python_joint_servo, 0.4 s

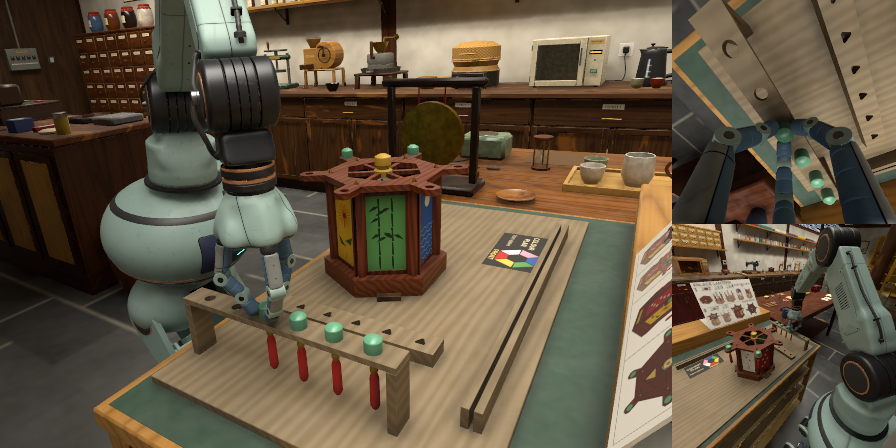R joints 33 33 93 6 47 -67, 438 -291 919, 0 0 -100, 86 51 0, 16, tips 0 -15 146, 15 8 146, -14 8 146. Torso joints 272. Base. Camera 802 -658 1212, -53 77 -36, 84 54 -6
arm.servo_j([0.571, 0.582, 1.625, 0.102, 0.821, -1.174])
arm.gripper.move(0.016)
arm.move_thumb(0.000, -0.015, 0.146)
arm.move_index(0.015, 0.008, 0.146)
arm.move_middle(-0.014, 0.008, 0.146)
torso.move(0.272)
base.move(0.000, 0.000, 0.000)

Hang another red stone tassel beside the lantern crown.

arm.servo_j([0.576, 0.537, 1.613, 0.098, 0.877, -1.172])
arm.gripper.move(0.001)
arm.move_thumb(0.000, -0.001, 0.139)
arm.move_index(-0.004, -0.002, 0.135)
arm.move_middle(0.004, -0.003, 0.135)
